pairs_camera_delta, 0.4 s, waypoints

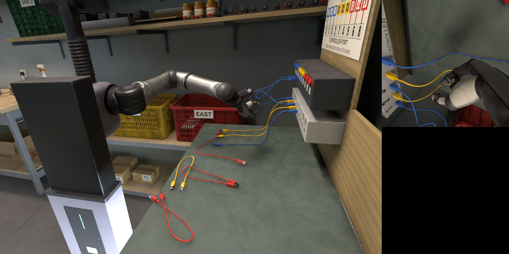R 297 -86 978, 84 -23 50, 8 95 31, 10, tips 12 23 104, 13 56 106, 5 36 62, -8 34 55. Base. Camera 521, -7 -92 -39

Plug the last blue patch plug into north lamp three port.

position x=-8 y=+29 z=+35 rotation rx=-16.2 ry=-19.2 rz=-9.4 thumb thumb_x=+0 thumb_y=+0 thumb_z=+0 index index_x=+0 index_y=+0 index_z=+0 middle middle_x=+0 middle_y=+0 middle_z=+0 ring ring_x=+0 ring_y=+0 ring_z=-1 | base forward=+0 left=+0 turn_left=+0.0
